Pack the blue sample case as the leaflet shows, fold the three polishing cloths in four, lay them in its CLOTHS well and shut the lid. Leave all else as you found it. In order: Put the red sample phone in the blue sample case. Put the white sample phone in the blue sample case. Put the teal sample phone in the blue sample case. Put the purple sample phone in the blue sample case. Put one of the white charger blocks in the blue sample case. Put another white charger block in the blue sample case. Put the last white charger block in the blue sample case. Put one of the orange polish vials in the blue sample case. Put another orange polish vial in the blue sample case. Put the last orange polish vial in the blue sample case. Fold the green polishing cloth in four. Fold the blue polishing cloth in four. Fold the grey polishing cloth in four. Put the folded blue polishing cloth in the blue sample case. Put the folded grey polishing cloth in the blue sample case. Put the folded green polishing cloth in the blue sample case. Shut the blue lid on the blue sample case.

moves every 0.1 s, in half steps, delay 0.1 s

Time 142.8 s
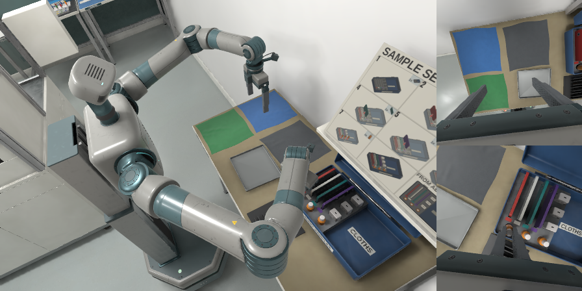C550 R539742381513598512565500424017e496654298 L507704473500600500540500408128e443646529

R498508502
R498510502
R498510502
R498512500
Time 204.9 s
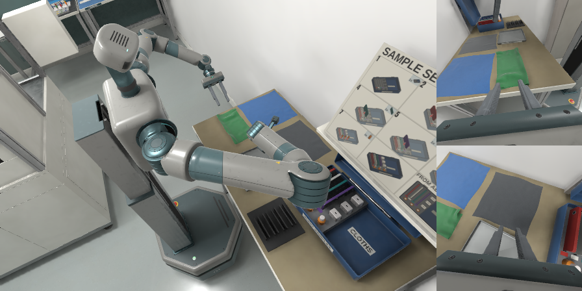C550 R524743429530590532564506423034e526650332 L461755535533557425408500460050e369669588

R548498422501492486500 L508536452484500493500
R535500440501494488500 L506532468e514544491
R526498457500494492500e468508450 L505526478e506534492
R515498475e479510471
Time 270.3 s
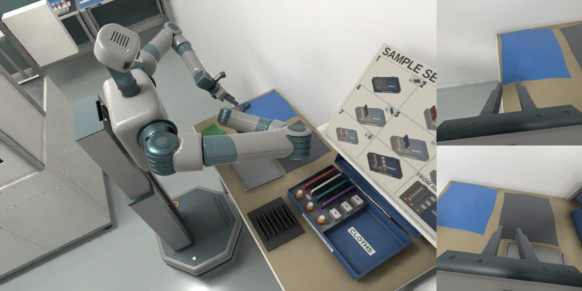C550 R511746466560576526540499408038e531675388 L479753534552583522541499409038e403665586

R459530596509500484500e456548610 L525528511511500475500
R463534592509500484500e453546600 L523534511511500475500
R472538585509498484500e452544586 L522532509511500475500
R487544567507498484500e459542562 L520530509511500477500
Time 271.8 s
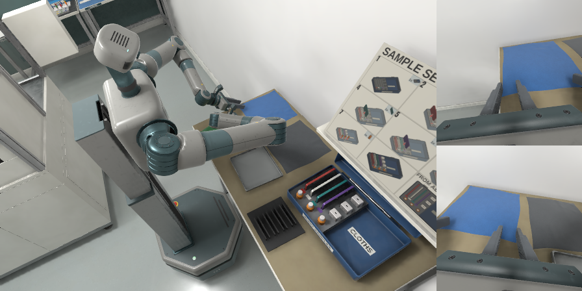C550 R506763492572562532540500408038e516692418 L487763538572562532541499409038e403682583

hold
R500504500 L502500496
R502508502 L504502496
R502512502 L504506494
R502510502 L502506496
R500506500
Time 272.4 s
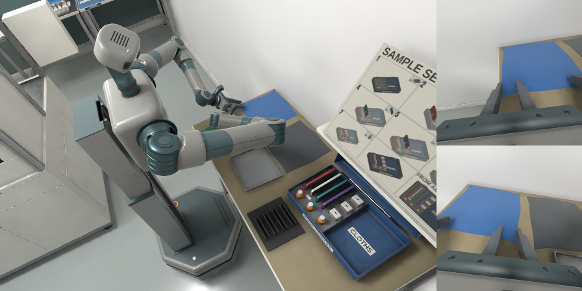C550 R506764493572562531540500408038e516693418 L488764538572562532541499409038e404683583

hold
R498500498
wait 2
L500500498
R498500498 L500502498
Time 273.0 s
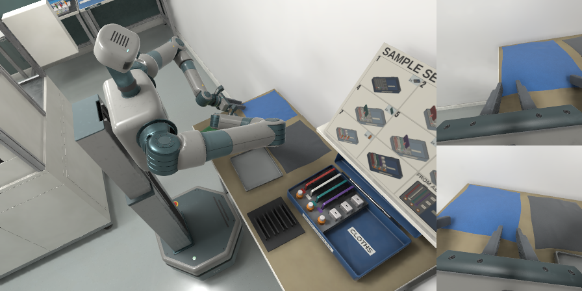C550 R506765493572562532540500408038e515694418 L488765538572562532541499409038e404683582

hold
L498504498
R500502498
hold
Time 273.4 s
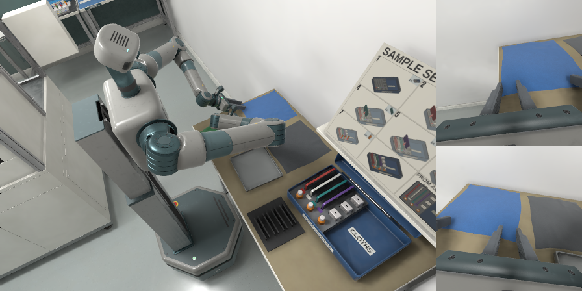C550 R506765493572561532540500408038e515694418 L488765538572561532541500409038e404684582

hold
hold
R498502498500500500494 L500502496500500500494
R498502500 L500504494
R498502502500500500490 L500504492500500502494
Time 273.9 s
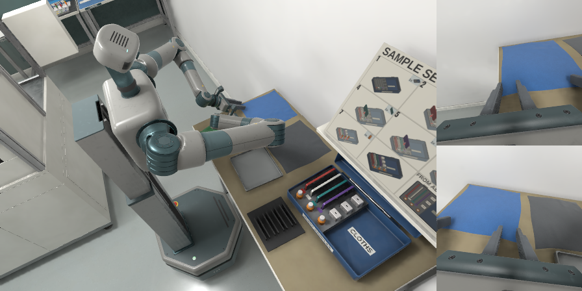C550 R506765493573561532540500408038e515694418 L488765538573561532541500409032e404684582

R496502504500500502490 L500502492
R496502504500500502490 L501502490498500502493
R496502506 L503504490
R496502506500498500495 L503504490500500500494
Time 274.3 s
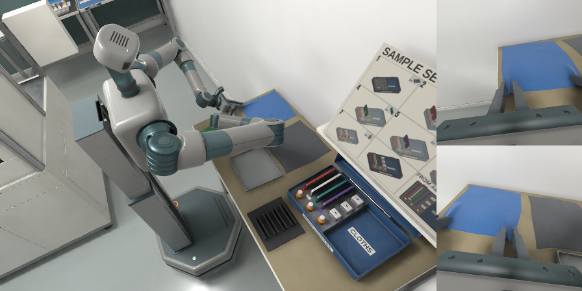C550 R506765494573561532540500408018e515694418 L488765537572561532541500409019e405685582

R496500506 L503502490
R496500506500500500495 L503504490500502502495
R496502506500500502500 L503504490
R496502504500500502495 L501504490498500502495
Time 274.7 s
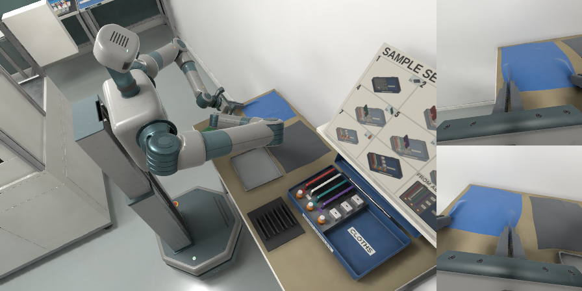C550 R505765495573561532541500409006e514694419 L489765536573561532541500409007e406685581

R496502504 L503502488
R498502504
L500504494
hold
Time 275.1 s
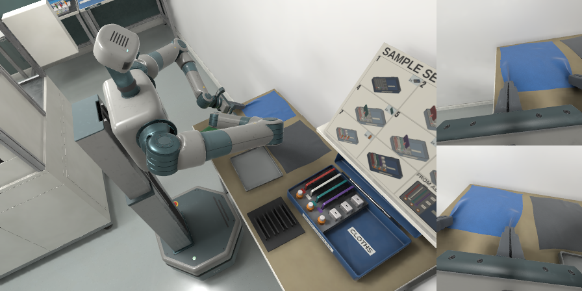C550 R505765495572561532540500409002e514695420 L489765535572561532541500409002e407685581

R498502500
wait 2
R496494500500500502500 L496496496
R494486502498500504500 L494488498498502504500
R492470504498500508500 L490472499496502508500
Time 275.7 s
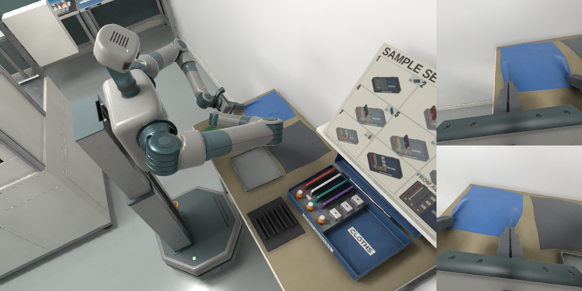C550 R504765496572562532540500409002e514695420 L489765535572561532541500409002e407686581

R488458503495500512500 L486458501495500512500
R484448503495500514500e514464503 L482448501495500516500e491446518
R480446505493500518500e514460505 L478446501493500518500e491438518
R476450503491500520500e512464505 L476448501491500520500
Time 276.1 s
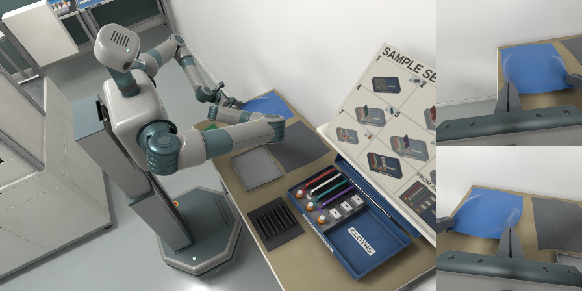C550 R502758497568567530540500409002e515691420 L487758536568567530540500408002e405680583

R474454501491500522500e510470503 L472456499491500522500
R470460496491500524500e510472501 L468460496491500524500
R470462496491500524500e508476500 L468462494491500526500
R470464494489500523500 L468464494489500525500
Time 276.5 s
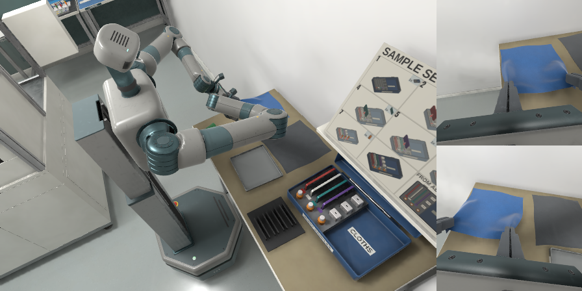C550 R498751497558577526540500409002e517685421 L482751536559577526540500408002e403669586

R468466494489500525500 L466464494489500525500
R468466494489500525500 L466464494489500525500
R468464496491500526500 L466464492491500524500
R468464494491500524500 L466464492491500524500
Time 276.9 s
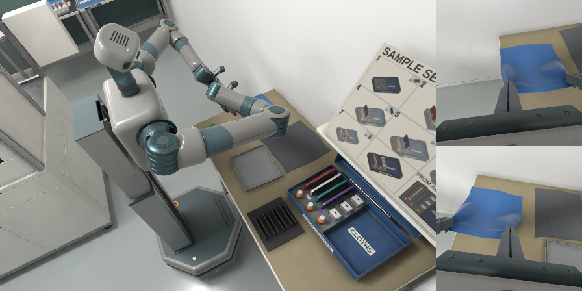C550 R493745497546586520541500409002e518682421 L476745535547586520540500408002e400661588

R468464494491500524500 L466464492491500526500
R468466492489500523500e506466508 L466464492489500525500
R466466492489500523500e510450508 L464466490489500525500
R462470490489500525500e508454508 L463470488489500525500
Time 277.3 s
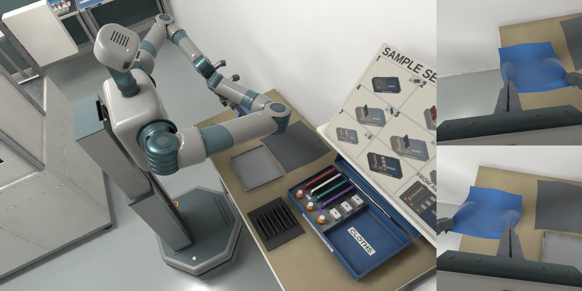C550 R488739496534593515541500409002e519679421 L471739534534593515540500408002e398653588

R461474488489500525500 L461474486489500525500
R459478484491500526500 L459478484489500525500
R459480482491500524500 L459480482491500524500
R457480480491500524500 L459480480491500524500
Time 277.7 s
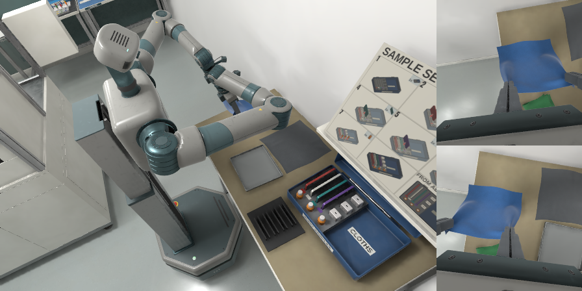C550 R481735494519598509541500409002e520673422 L464735532520598508540499408002e397648588

R457480482489500525500 L457480480491500526500
R457480482489500525500 L457480482489500525500e506478496
R459482482489500523500 L457482482489500525500
R461484482491500522500e500500500 L461482484491500522500
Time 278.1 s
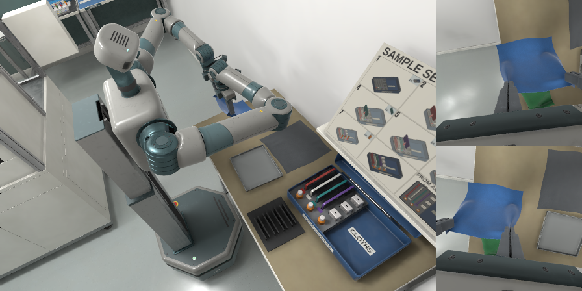C550 R474732491505600502541500409002e520674422 L457732529506600502540500408002e397645588

R465484484491500520500e502490502 L465484484493500520500
R473486487493500516500e504482500 L473486487493500516500
R481490489495500512500e504480500 L481490489495500512500
R488494493
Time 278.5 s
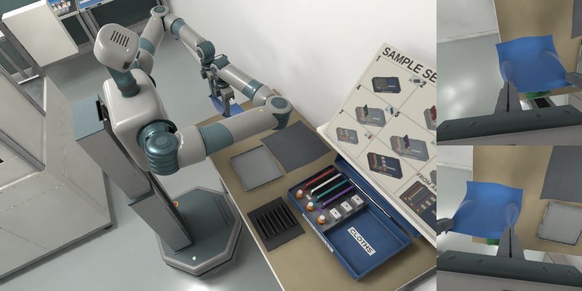C550 R468729489494600497541500409002e520673422 L451730527495600497540500408002e398643588

L494496496
hold
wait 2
R496494496500500502500 L496494496498500502500
R494490494498500504500 L494490496498500506500
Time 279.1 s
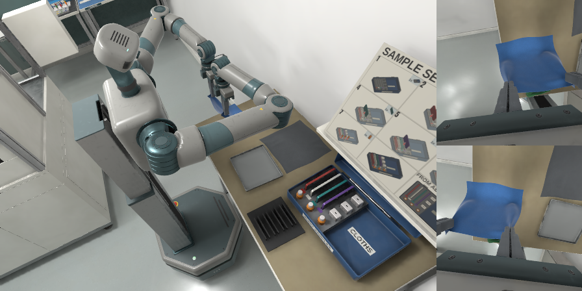C550 R467729489492600497541500409002e521671422 L450729527493600496540500408002e398643588

R494488492496500508500 L494488496496500508500
R494494492495500512500 L494492494495500512500
R494512494493500516500 L494512494493500516500
R496534494493500518500 L496532496493500518500
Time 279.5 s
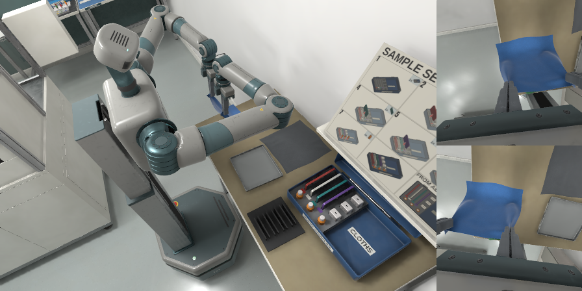C550 R467728488487599494541500409002e521671421 L450728526487599494540499408002e398642588

R498548496491500520500 L496548498493500520500
R500554498493500520500 L498554498493500518500
R502550498493500520500 L502550498493500518500
R506546500493502518500 L506546500491500518500
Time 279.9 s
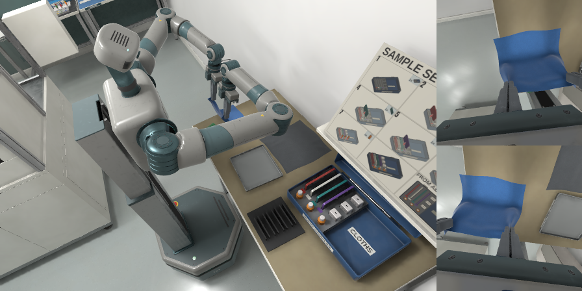C550 R466736488476596489541500409002e520678420 L449736526476597489540500408002e404646587

R514538503493500518500 L514538503491500520500
R518534505493500518500 L520532507491500518500
R522530507493500520500 L524528507493500518500
R524528507491500520500 L524528507493500518500e551518483
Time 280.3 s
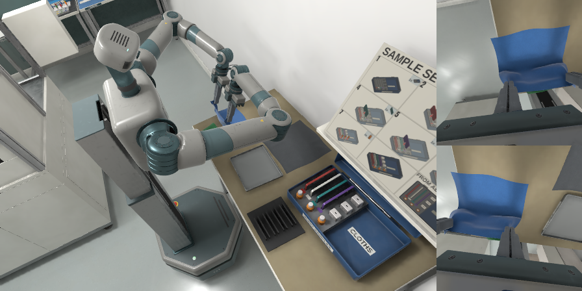C550 R469743489465592485541500409002e519685418 L452743527465592484540499409002e410650585

R524526509491500518500 L524528507493500520500e553520481
R524526509493500518500 L524528509493500520500e553524479
R526530509493500518500 L526528509493500518500e553530477
R528532509493500518500 L527530511493500518500e553534475
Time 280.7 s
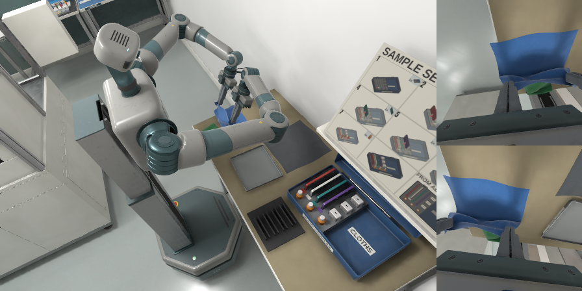C550 R473748491455587480541500409002e516688420 L456748529454587480540500409002e419654582

R529536512493500518500 L530534510493500518500e558538471
R531536512493500518500 L531536512493500518500e562538467
R533536512491500518500 L533538512493500518500
R533536512491500518500 L533536512493500518500
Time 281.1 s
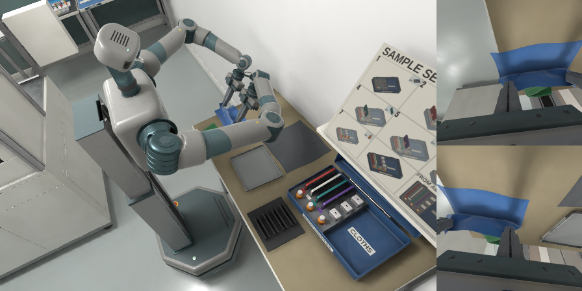C550 R479755493444579475541500409002e511693425 L462755532444579475541500409002e430661577

R529534512493500516500 L529534512493500516500
R526530509495500514500 L526528509493500514500
R518522507495500510500 L520522507495500510500
R514514503498500506500 L514516503498500508500
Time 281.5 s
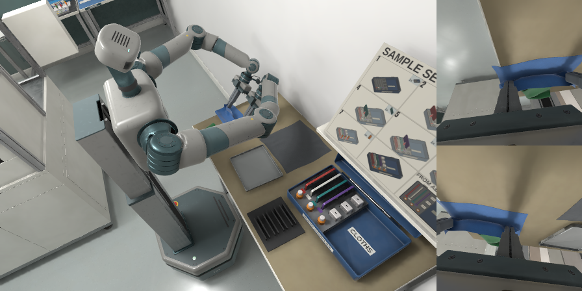C550 R484760496437573472540500409002e506694432 L467760534438573472541499409002e437667572

R506508500
R502502498500500500500
hold
R498498496
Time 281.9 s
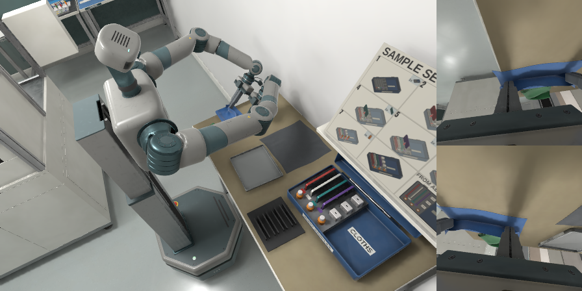C550 R485762496436571472540500409002e503694436 L468762534436571471541500409002e440670569

hold
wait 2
R506500500498500504500 L506502502498500504500
R510504503496500508500 L512504505498500508500
R514506505496500508500 L514506505496500508500
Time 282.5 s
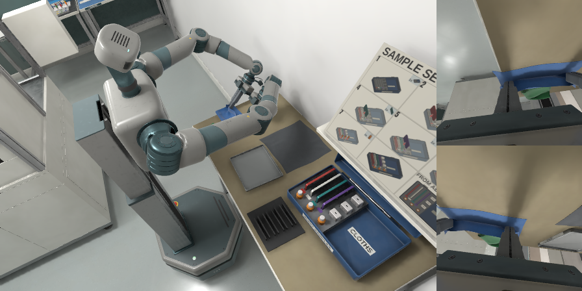C550 R486762496435570471540500409002e503694437 L469762535435570471541500409002e440670569

R512506503498500506510 L514506505498500506510
R508502496500500502508 L508504504500500504508
R502500492500500500516 L502500502500502502510
R503498488 L500498502
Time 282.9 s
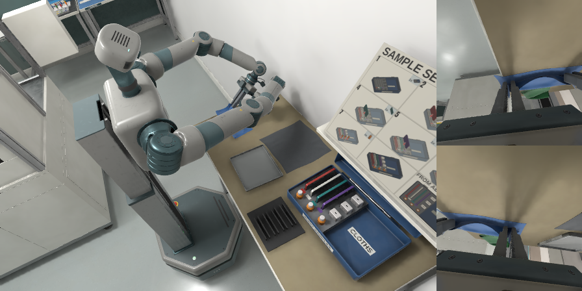C550 R488764498432567470540500408010e495692446 L471764536432567469541500409010e444673566

R503498488500498500508 L498498504500500500516
L500498504
R500496494 L500498504
R500494494500500496500 L502496502502500498500
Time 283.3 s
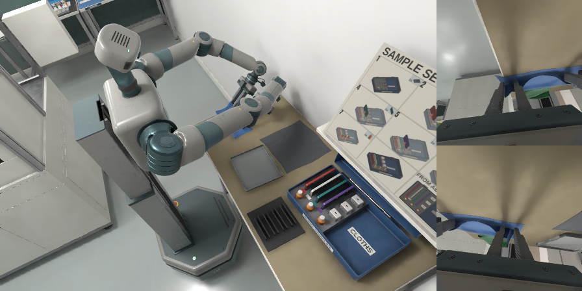C550 R489764497432567470541500409026e494691447 L471764537432567469541499409026e444674565

R502494494 L506496500502500496500
R502494494502500496500
hold
hold
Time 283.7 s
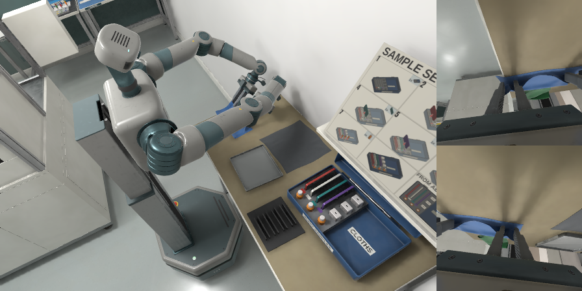C550 R491764497433568470541500409026e494691447 L472764537433568470541500409026e444673566

hold
hold
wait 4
R500494494500500498500 L502494500502500498500
R504490496502500496500 L506492502502500496500
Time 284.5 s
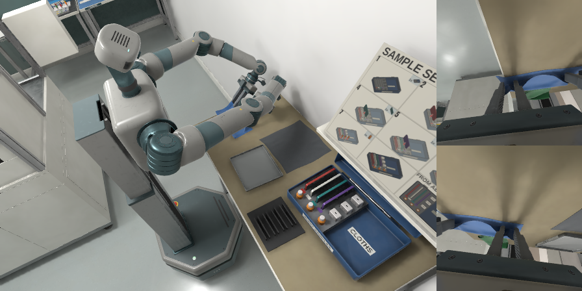C550 R491763497433568470541500409026e495691446 L472764538433568470541499409026e444673566

R510486499502500494500 L514488505502500494500
R514482501504500492500 L518484505504500492500
R520480505505500488500 L524480507505500488500
R524476505507502486500 L526476509507500486500e502474504
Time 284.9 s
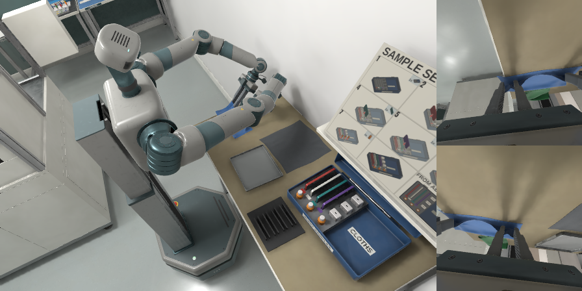C550 R493762498436571471541500409026e497690445 L475762539436571471541500409026e444671566

R524472507507500484500 L526472509507500484500e502470506
R522470505507500484500 L522470507507500484500
R520470505507500486500 L520470507507500484500
R518470505507500486500 L518470507507500486500
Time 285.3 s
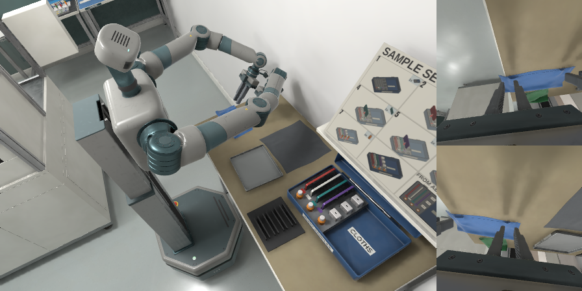C550 R497758500443578474541499409026e502687441 L479758541443578474541500409026e443666568

R516472505507500488500 L518472507507500486500
R512474503507500488500e521476487 L516476505505500488500
R510480501 L512480503505500490500
R506484500504500494500 L508484502
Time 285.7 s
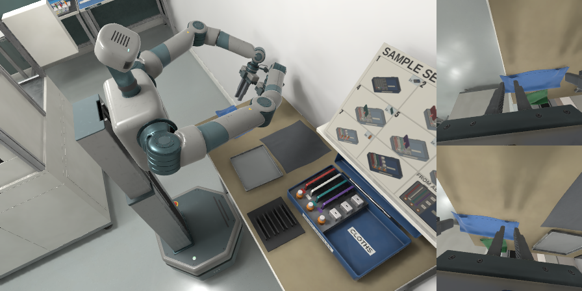C550 R500753501449583477541500409026e507684437 L482754542449583477540500409026e441661570

R504492498502502496500
R502494498
hold
hold
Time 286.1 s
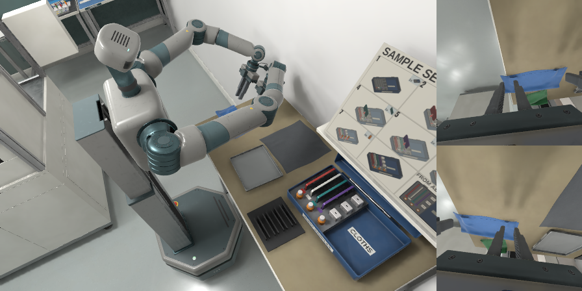C550 R501752502450584478540500408026e509682436 L483752543450584478541500409026e440660571

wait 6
R496496492502500496500 L496498498498500496500
R497494490505500490503 L494498500494498492505
R497492486507498484500 L488498501489498487500
R495488486509500478504 L484498503485496483509
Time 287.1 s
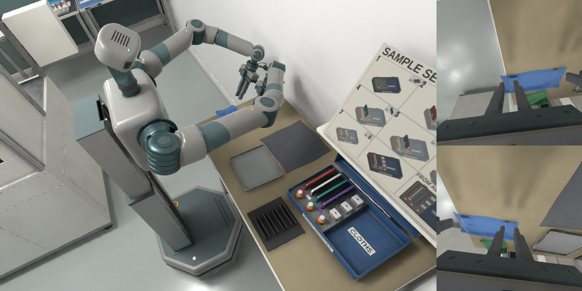C550 R501752501452585479540500408026e510682434 L483752543452584477541498409026e438660572

R493486482511500473500 L478498505479496479500
R493484480516500467500 L476498509477494475503
R493484478516500465500 L474496509475494473500
R493482478518500465504 L474494509473494471504e414508538
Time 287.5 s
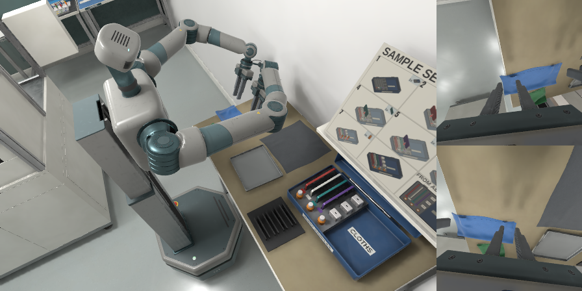C550 R500750499466593484540499409030e517680424 L480753544462586466542483411038e427660578

R495480478516500465500 L474494509473494471500
R495480478516500465500 L473496511473494471504
R493480478516500465500 L474496509473494471500
R493478480518500465504e517474473 L474494509473494471504
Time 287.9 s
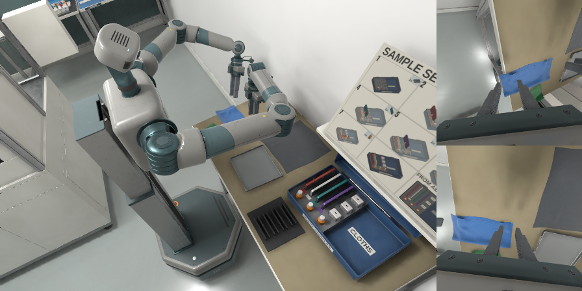C550 R500747495488599494540499408034e523676415 L475752546478585452540463416046e411662585

R495478476516500465500e515472477 L474494509473494473500
R500480470516500465500e515474475 L474494509473494473500
R510486454516500463500 L476498505471494475500
R523492437516500463500 L478504503471492475500
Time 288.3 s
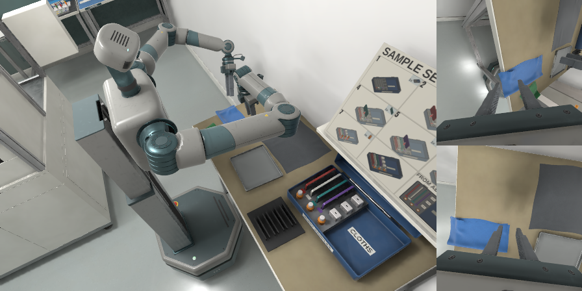C550 R499744492509599504540500408038e526671411 L471751548494579439534444425050e396665588

R534498422516500463500 L480512499469490476500
R541500410516500463500 L482518495469488478503
R543502404516500463500 L482522493469488480500
R543502404514500465500e516504419 L482522493469488480500
